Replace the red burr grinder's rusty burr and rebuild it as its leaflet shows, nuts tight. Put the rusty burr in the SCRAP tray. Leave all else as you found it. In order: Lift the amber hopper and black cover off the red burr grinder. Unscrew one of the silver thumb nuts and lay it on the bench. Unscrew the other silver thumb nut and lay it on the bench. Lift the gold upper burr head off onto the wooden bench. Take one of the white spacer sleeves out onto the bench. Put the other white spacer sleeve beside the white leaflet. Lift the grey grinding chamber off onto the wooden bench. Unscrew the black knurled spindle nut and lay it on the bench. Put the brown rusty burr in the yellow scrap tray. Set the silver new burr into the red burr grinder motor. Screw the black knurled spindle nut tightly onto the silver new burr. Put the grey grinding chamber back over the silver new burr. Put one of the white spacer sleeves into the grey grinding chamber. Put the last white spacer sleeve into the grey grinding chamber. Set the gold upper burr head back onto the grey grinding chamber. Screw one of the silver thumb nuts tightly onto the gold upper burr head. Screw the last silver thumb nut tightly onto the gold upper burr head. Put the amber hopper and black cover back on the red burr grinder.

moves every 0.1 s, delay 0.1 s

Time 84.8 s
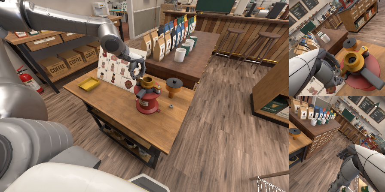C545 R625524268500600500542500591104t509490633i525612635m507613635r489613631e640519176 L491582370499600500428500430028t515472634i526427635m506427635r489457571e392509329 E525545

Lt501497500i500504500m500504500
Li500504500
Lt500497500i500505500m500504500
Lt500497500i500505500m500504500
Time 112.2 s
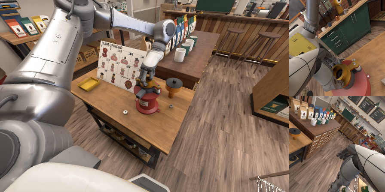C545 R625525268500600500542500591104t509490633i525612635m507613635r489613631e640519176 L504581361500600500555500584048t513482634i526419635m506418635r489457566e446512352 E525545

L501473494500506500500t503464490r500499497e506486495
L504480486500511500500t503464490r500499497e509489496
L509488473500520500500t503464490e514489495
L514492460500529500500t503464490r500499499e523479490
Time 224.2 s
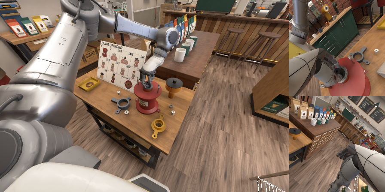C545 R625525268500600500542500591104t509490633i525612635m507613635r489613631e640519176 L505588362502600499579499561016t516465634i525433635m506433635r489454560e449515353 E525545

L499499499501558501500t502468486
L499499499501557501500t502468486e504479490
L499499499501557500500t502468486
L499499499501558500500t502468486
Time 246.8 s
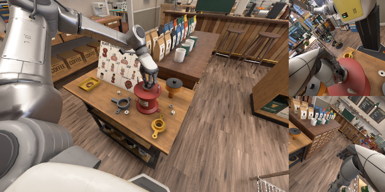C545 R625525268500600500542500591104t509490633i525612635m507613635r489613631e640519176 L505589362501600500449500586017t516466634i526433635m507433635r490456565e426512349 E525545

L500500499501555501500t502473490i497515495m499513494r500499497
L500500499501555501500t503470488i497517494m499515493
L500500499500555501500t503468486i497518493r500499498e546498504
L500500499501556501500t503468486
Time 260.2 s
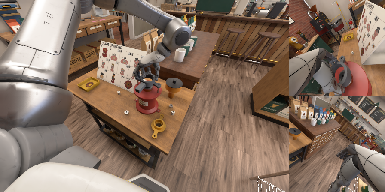C545 R625524268500600500542500591104t509490633i525612635m507613635r489613631e640519176 L504579362500600499600500500072t511495634i526408635m507406635r489453560e455494344 E525545

L498507500t501463495
L499510499t501463495
L499509499t501463495
L499506499t501463495
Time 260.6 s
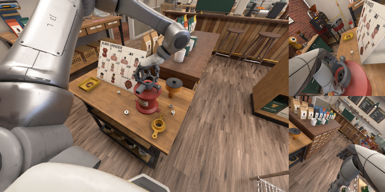C545 R625524268500600500542500591104t509490633i525612635m507613635r489613631e640519176 L504582362500600499600500500072t511495634i526408635m507406635r489453560e456496344 E525545

L498502499t501463495
Lt501463495
Lt501462495
Lt501462495
L498501499t501462495
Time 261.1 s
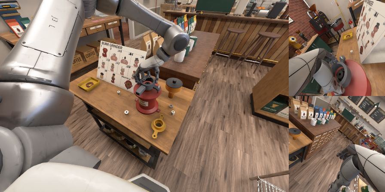C545 R625524268500600500542500591104t509490633i525612635m507613635r489613631e640519176 L504584362500600499600500500072t511495634i526408635m507406635r489453560e456497345 E525545

L498506499t501463495
L499510499t501462495
L499513499t501462495
L498512499t501463495
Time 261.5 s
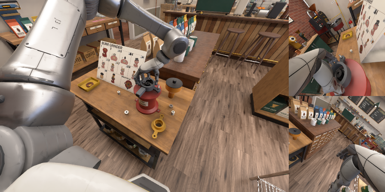C545 R625524268500600500542500591104t509490633i525612635m507613635r489613631e640519176 L504587362500600499600500500072t511495634i526408635m507406635r489453560e457498346 E525545

L498509499t501463495
L498505499t501462495
Lt501462495
L498500499t501463495
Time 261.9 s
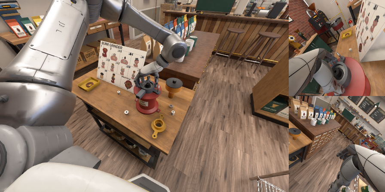C545 R625525268500600500542500591104t509490633i525612635m507613635r489613631e640519176 L504591362500600499600500500072t511495634i526408635m507407635r489453560e457501347 E525545

Lt501463495
Lt501462495
L499501499t500481500i499509500m500509499
L499501499500499500500t500499500i500499500m500500501
Lt500501500m500499500
Li500499500
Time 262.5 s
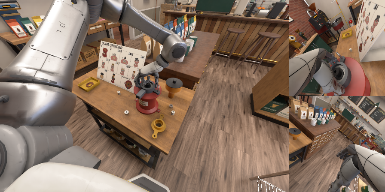C545 R625524268500600500542500591104t509490633i525612635m507613635r489613631e640519176 L504591362500600499600500501075t511497634i526406635m507405636r489453560e458501347 E525545

L499500499t500499500m500499500
Lt500500501i500499500m500499500
Lt499504500i500495500m500495500
Li499492500m500495500r500502505
L498494500t500502500i499494500r500503507e502495498
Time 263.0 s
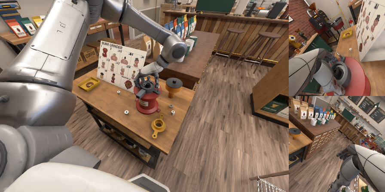C545 R625524268500600500542500591104t509490633i525612635m507613635r489613631e640519176 L504592362500600499600500501082t510500634i526402635m507402635r489453560e458501347 E525545

L498486500t500499500i500498500r500503507
L499481499t500498500i500501500r500501506
L499481499
L499485499t500499500
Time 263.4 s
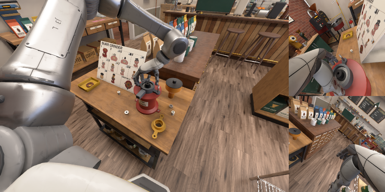C545 R625525268500600500542500591104t509490633i525612635m507613635r489613631e640519176 L504586362500600499600500501084t510500634i526399635m507399635r489457570e457498346 E525545

L498492500r500500501
L498498500
hold
hold
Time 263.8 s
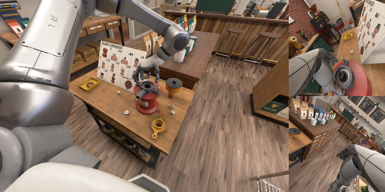C545 R625525268500600500542500591104t509490633i525612635m507613635r489613631e640519176 L504583362500600499600500501084t510499634i526399635m507399635r489457571e456497345 E525545

L497491500500501500500t500498500i500503500m500503500
L492482503500503500500t501494500i500507500m500507500
L476477511500508500500t501491500i500510500m500510500
L460476519500513500500t502490500i500511500m500511500
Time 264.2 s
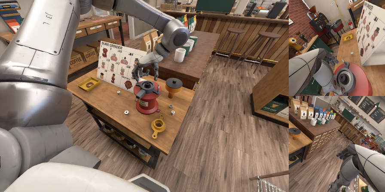C545 R625525268500600500542500591104t509490633i525612635m507613635r489613631e640519176 L499577364500600499600500495071t511494634i526406635m507406635r489457571e450494343 E525545

L449482525501516499500t502490500i500510500m500511500e453491489
L444491529501516500500t502490500i500510500m500511500e450496489
L443499530500516500500t502490500i500510500m500510500e450503490
L444506530500517500500t502490500i500510500m500505500e451507489
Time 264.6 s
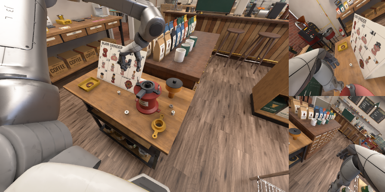C545 R625525268500600500542500591104t509490633i525612635m507613635r489613631e640519176 L477572377501600499596499471045t513481634i526420635m507420635r489457571e428492338 E525545

L446517528501517501500t501491500i500505500m500505500
L450529524502516501500t500497500i500504500m500504500
L463543518501514500500t500497500
L475555512501512500500t500494499i500505499m500504499e483531509
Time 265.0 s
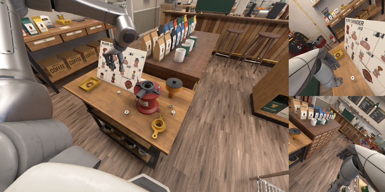C545 R625524268500600500542500591104t509490633i525612635m507613635r489613631e640519176 L458582387500600499587499451032t515474634i526426636m507425635r489457571e413496335 E525545

L488561506501509500500t500499500i500501500m500501500
L496563501501507500500i500499500
L499562499501506500500t500502500
L499557498501505500500
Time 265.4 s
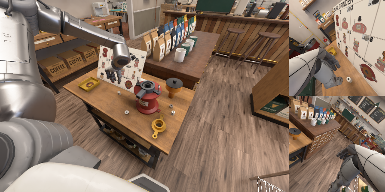C545 R625525268500600500542500591104t509490633i525612635m507613635r489613631e640519176 L454608389500600499580500440029t515472634i526427635m507427635r489457571e410508340 E525545

L500542498
L500527499501502499500
L500513499
hold
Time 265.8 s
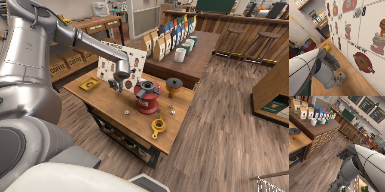C545 R625525268500600500542500591104t509490633i525612635m507613635r489613631e640519176 L454625389500600500577500437029t515472634i526427635m507427635r489457571e414517346 E525545

hold
hold
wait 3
L500499499
Le504498501
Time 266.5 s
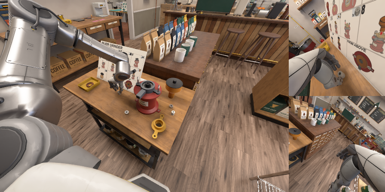C545 R625525268500600500542500591104t509490633i525612635m507613635r489613631e640519176 L454625389500600500577500437029t515472634i526427635m507427635r489457571e414518346 E525545

hold
hold
hold
L499505499
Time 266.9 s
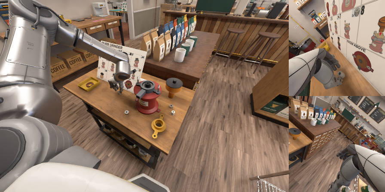C545 R625524268500600500542500591104t509490633i525612635m507613635r489613631e640519176 L454625389500600500577500437029t515472634i526427635m507427635r489457571e415517346 E525545

L499509499
L499511499
L499510499
hold
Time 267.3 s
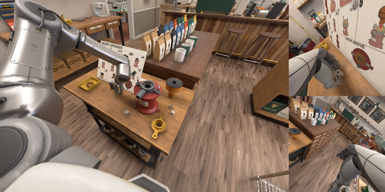C545 R625524268500600500542500591104t509490633i525612635m507613635r489613631e640519176 L454629389500600500577500437029t515472634i526427635m507427635r489457571e416519348 E525545

hold
hold
hold
L500500500t500499500i500501500m500502500
Lt501496501i500505500m500506500
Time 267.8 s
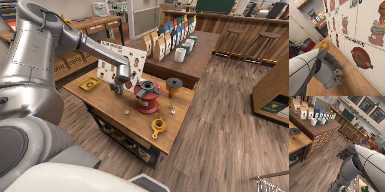C545 R625524268500600500542500591104t509490633i525612635m507613635r489613631e640519176 L454630389500600500577500437029t515472634i526427635m507427635r489457571e416520348 E525545

Lt501493501i500508500m500509500
L499499499t502490500i500510500m500506500
Lt501495500i500505500m500506500
Li500504500
